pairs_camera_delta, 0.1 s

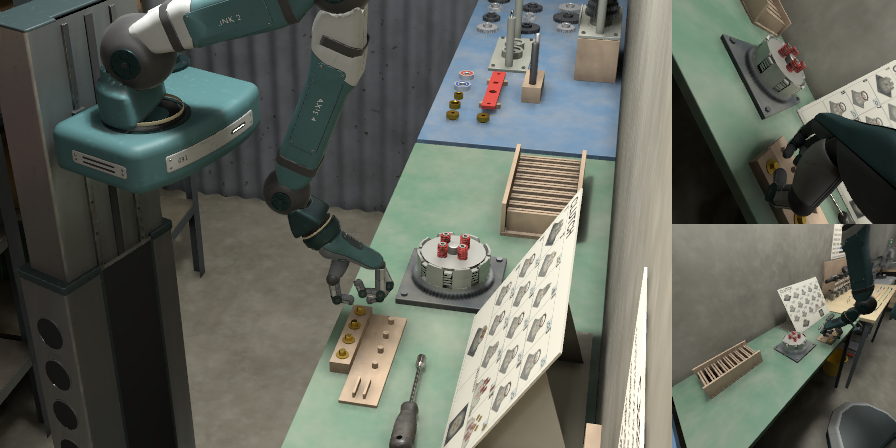R 41 136 1771, 2 95 31, 100 -3 2, 9, tips 17 29 106, 18 63 107, 6 44 73. Base. Camera 1041, -2 -86 -50

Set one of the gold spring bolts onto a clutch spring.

position x=+0 y=+2 z=+1 rotation rx=+0.0 ry=+0.0 rz=-0.1 grip=+1 thumb thumb_x=+0 thumb_y=+0 thumb_z=+1 index index_x=-1 index_y=+2 index_z=+1 middle middle_x=+0 middle_y=+0 middle_z=+1 | base forward=+0 left=+0 turn_left=+0.0
